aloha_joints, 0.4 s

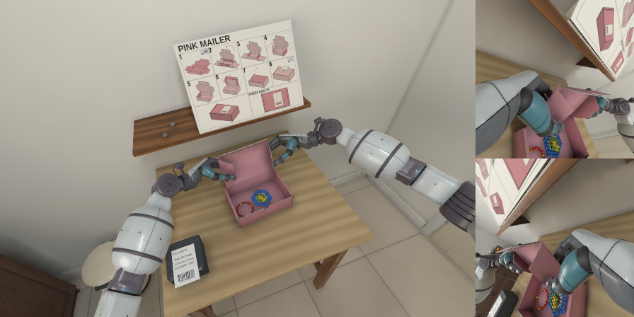R joints 81 42 -51 75 120 -55 20, 840 -143 920, -34 88 -33, 93 28 -22, 41, tips 21 27 153, 30 88 155, 6 89 154. L joints 78 35 -47 80 104 -49 34, 841 30 924, -30 -90 -32, -95 24 22, 36, tips 21 -25 153, 30 -82 155, 6 -81 155. Torso joints 411. Base. Camera 293 122 1551, 68 -16 -71, -33 -94 -11
[1.357, 0.602, -0.818, 1.404, 1.816, -0.854, 0.592, 0.30, 0.021, -0.025, 0.153, 0.030, -0.082, 0.155, 0.006, -0.081, 0.155, 1.412, 0.741, -0.888, 1.301, 2.096, -0.956, 0.341, 0.34, 0.021, 0.027, 0.153, 0.030, 0.088, 0.155, 0.006, 0.089, 0.154, 0.411, 0.000, 0.000, 0.000]

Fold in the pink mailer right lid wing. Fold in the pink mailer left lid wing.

[1.356, 0.593, -0.815, 1.394, 1.817, -0.851, 0.579, 0.18, 0.022, -0.039, 0.152, 0.030, -0.074, 0.153, 0.006, -0.075, 0.153, 1.414, 0.738, -0.890, 1.301, 2.094, -0.954, 0.343, 0.33, 0.022, 0.028, 0.153, 0.030, 0.087, 0.155, 0.006, 0.088, 0.154, 0.411, 0.000, 0.000, 0.000]
